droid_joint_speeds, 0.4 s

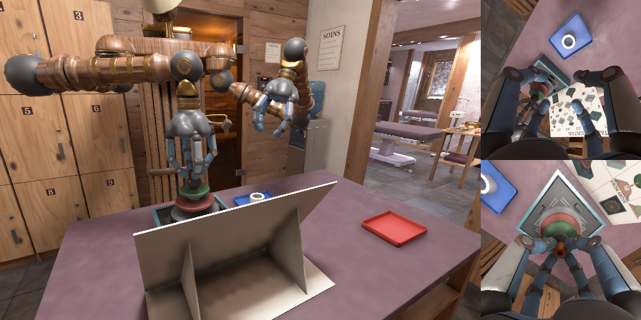R joints 25 89 -87 98 90 -93 157, 666 -6 228, 0 0 -100, 12 -99 0, 28, tips 0 -25 179, 23 0 179, 0 22 179, -24 0 179. L joints 60 63 -54 120 92 -115 -26, 575 283 318, 6 -34 -94, -16 93 -34, 72, tips 0 46 179, 46 0 179, 0 -46 179, -46 0 179. Torso joints 375. Base. Camera 1294 -86 469, -89 32 -32, 34 94 1

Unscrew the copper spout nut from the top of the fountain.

[0.00, -0.02, 0.01, 0.00, -0.01, -0.01, -1.12, 0.96, 0.000, 0.046, -0.020, -0.043, -0.001, -0.028, 0.000, -0.044, -0.028, 0.057, 0.000, -0.027, 0.00, 0.00, 0.00, 0.00, 0.00, 0.00, 0.00, 0.63, 0.000, 0.000, 0.000, 0.000, 0.000, 0.000, 0.000, 0.000, 0.000, 0.000, 0.000, 0.000, 0.001, 0.000, 0.000, 0.000]
